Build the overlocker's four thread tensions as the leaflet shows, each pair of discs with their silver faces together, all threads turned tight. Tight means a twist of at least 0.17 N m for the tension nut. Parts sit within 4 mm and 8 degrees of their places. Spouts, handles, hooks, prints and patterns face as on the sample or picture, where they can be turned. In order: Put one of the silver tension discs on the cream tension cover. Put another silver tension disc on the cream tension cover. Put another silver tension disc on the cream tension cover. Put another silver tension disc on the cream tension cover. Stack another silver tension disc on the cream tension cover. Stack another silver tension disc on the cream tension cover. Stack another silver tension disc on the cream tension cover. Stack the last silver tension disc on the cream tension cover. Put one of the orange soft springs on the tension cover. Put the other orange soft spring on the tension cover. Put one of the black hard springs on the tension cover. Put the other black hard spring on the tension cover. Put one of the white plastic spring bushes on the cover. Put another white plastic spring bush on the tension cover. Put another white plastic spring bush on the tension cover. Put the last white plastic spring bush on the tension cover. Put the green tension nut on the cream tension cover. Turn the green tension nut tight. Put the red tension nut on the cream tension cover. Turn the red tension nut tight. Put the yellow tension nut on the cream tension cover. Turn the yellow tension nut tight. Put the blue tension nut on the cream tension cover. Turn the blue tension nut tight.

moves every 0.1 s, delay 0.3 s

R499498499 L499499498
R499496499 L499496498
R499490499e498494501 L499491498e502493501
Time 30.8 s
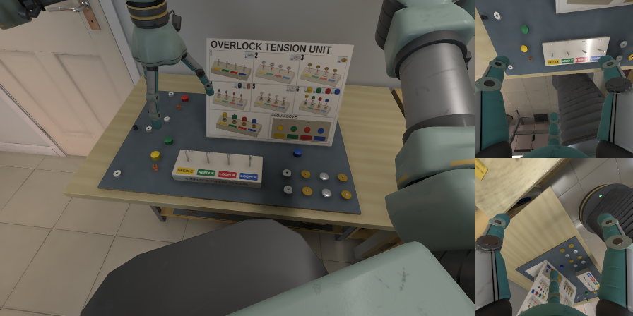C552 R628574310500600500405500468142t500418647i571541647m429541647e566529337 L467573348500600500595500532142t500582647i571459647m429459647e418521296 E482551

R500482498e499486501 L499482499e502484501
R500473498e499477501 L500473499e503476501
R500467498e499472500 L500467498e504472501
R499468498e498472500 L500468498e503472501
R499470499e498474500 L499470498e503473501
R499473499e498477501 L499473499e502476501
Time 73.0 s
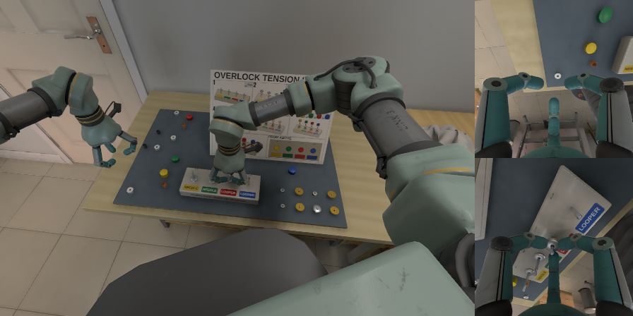C552 R496649344500600500487500401019t500480633i514508632m485509633e561562339 L412630353500600500595500532036t500526633i523487633m478487633e392557286 E482551

Rt500496500i503502500m497502500
Rt500492500i508505500m493505500
R500499499t500492500m494504500
Rt500493500
hold
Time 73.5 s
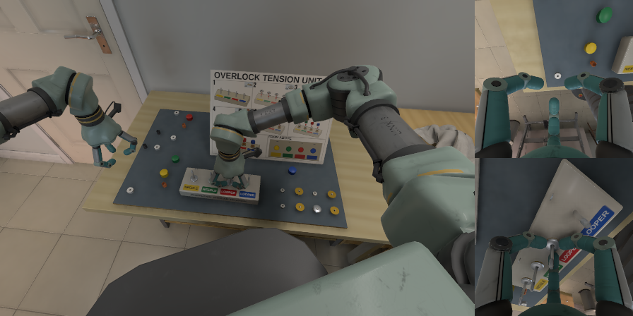C552 R496654344500600500487500401023t500479633i515509632m483509633e560565339 L412630353500600500595500532036t500526633i523487633m478487633e392557286 E482551

R500498500
R501493500500500499500
R501484499
R500473498t500501500
R504466497t500503500
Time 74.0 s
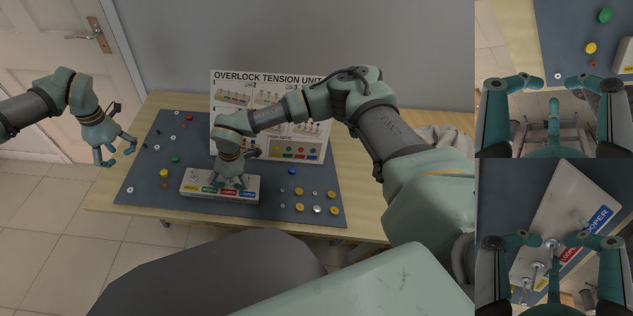C552 R496654344500600500487500401037t500472632i522513632m478513633e560565339 L411630353500600500595500532036t500526633i523487633m478487633e392557286 E482551

R515466494500499500500t500504500
R530471490500498500500
R546480486500497500500t500501500
R556488483500497500500
R562494482500497500500e557491484
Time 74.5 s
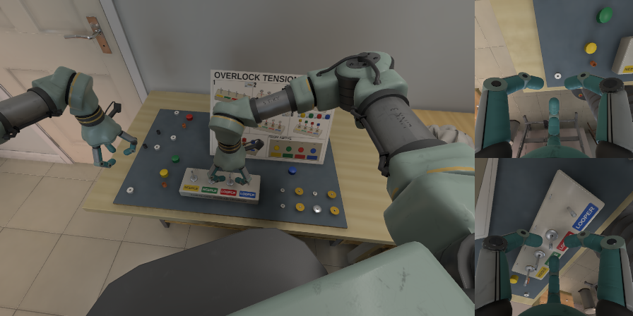C552 R498644343500600500487500401037t500473633i522513632m477513633e563558340 L412631353500600500595500532036t500526633i523487633m478487633e392557286 E482551

R563496481500496500500e556492480
R563498480500496500500e556492476
R562499480499496500500e557496471
R561500480499496500500e556497467
R561503480
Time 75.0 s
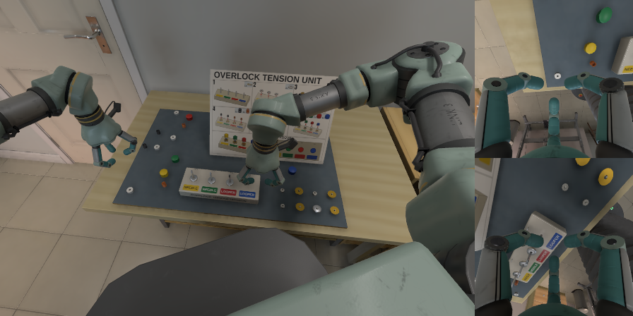C552 R524637336500600501493501400036t500474633i522513632m477513633e591551332 L411630353500600500595500532036t500526633i523487633m478487633e392557286 E482551

R561507481500496499500
R558513482500496499500
R550521484500496499500
R539525486e525515471
R524524491500498500500
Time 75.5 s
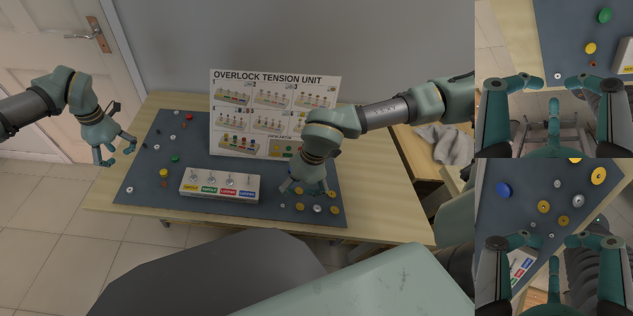C552 R551639328500600500498500400036t500474633i522513632m477513633e616551314 L411630353500600500595500532036t500526633i523487633m478487633e392557286 E482551

R512518495
hold
R500503499
hold
hold
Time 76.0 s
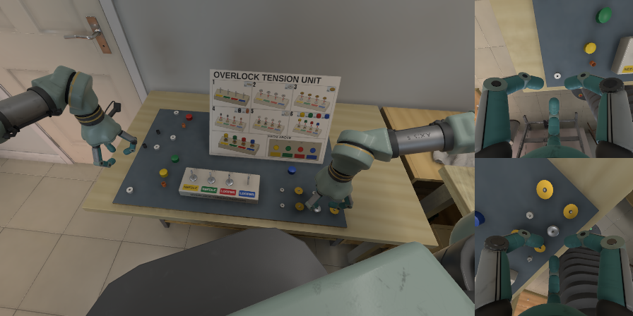C552 R564649324500600500502500400036t500474633i522513632m477513633e623556306 L411630353500600500595500532036t500526633i523487633m478487633e391557286 E482551

hold
R499504499
R499510499
R499519499
R499524499t500504500i497498500m504497499
R499521499t500505500i496498500m505497499
